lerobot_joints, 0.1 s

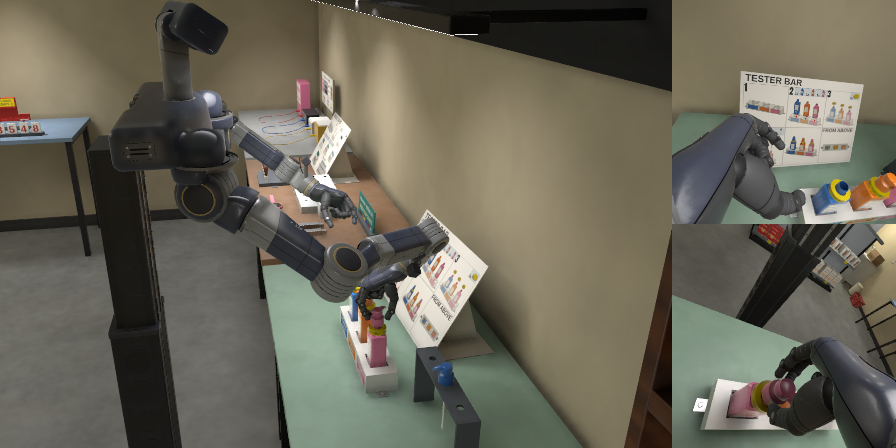R joints 18 60 -73 53 87 -107 -124, 456 -107 1034, -1 0 -100, -93 37 1, 31, tips 15 23 124, 24 70 125, 6 70 125, -10 40 66, -21 40 59. L joints 88 91 -127 105 1 13 132, 443 268 1128, 13 -73 -67, -99 -17 0, 37, tips 15 -11 124, 15 -83 125, 6 -43 74, -10 -41 66, -22 -39 59. Torso joints 793. Base. Camera 126 -1352 1797, 17 91 -38, 98 -18 -1
{"right_j1.pos": 17.9, "right_j2.pos": 60.4, "right_j3.pos": -72.8, "right_j4.pos": 52.5, "right_j5.pos": 86.9, "right_j6.pos": -106.6, "right_j7.pos": -123.8, "right_grip.pos": 33, "right_thumb_x.pos": 14.6, "right_thumb_y.pos": 23.2, "right_thumb_z.pos": 124.1, "right_index_x.pos": 24.0, "right_index_y.pos": 69.7, "right_index_z.pos": 125.5, "right_middle_x.pos": 6.3, "right_middle_y.pos": 69.6, "right_middle_z.pos": 125.2, "right_ring_x.pos": -10.1, "right_ring_y.pos": 40.0, "right_ring_z.pos": 65.9, "right_little_x.pos": -21.1, "right_little_y.pos": 39.6, "right_little_z.pos": 59.2, "left_j1.pos": 87.7, "left_j2.pos": 90.7, "left_j3.pos": -126.7, "left_j4.pos": 104.6, "left_j5.pos": 0.9, "left_j6.pos": 12.9, "left_j7.pos": 132.4, "left_grip.pos": 39, "left_thumb_x.pos": 15.2, "left_thumb_y.pos": -10.6, "left_thumb_z.pos": 124.0, "left_index_x.pos": 14.6, "left_index_y.pos": -82.9, "left_index_z.pos": 124.9, "left_middle_x.pos": 6.4, "left_middle_y.pos": -43.3, "left_middle_z.pos": 73.9, "left_ring_x.pos": -9.7, "left_ring_y.pos": -40.7, "left_ring_z.pos": 65.6, "left_little_x.pos": -21.7, "left_little_y.pos": -39.3, "left_little_z.pos": 59.3, "t1.pos": 792.5, "forward.pos": 0.0, "left.pos": 0.0, "turn_left.pos": 0.0}

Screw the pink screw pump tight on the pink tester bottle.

{"right_j1.pos": 17.6, "right_j2.pos": 59.5, "right_j3.pos": -73.2, "right_j4.pos": 51.8, "right_j5.pos": 85.8, "right_j6.pos": -105.4, "right_j7.pos": -124.5, "right_grip.pos": 25, "right_thumb_x.pos": 14.6, "right_thumb_y.pos": 25.2, "right_thumb_z.pos": 124.1, "right_index_x.pos": 24.0, "right_index_y.pos": 64.7, "right_index_z.pos": 125.5, "right_middle_x.pos": 6.3, "right_middle_y.pos": 64.6, "right_middle_z.pos": 125.2, "right_ring_x.pos": -10.2, "right_ring_y.pos": 40.2, "right_ring_z.pos": 65.4, "right_little_x.pos": -20.8, "right_little_y.pos": 39.6, "right_little_z.pos": 59.2, "left_j1.pos": 87.8, "left_j2.pos": 90.7, "left_j3.pos": -126.7, "left_j4.pos": 104.6, "left_j5.pos": 0.9, "left_j6.pos": 12.9, "left_j7.pos": 132.3, "left_grip.pos": 39, "left_thumb_x.pos": 15.2, "left_thumb_y.pos": -10.3, "left_thumb_z.pos": 124.0, "left_index_x.pos": 14.6, "left_index_y.pos": -83.6, "left_index_z.pos": 125.0, "left_middle_x.pos": 6.3, "left_middle_y.pos": -43.3, "left_middle_z.pos": 73.1, "left_ring_x.pos": -9.7, "left_ring_y.pos": -40.7, "left_ring_z.pos": 65.3, "left_little_x.pos": -21.5, "left_little_y.pos": -39.3, "left_little_z.pos": 59.4, "t1.pos": 792.6, "forward.pos": 0.1, "left.pos": 0.0, "turn_left.pos": 0.0}
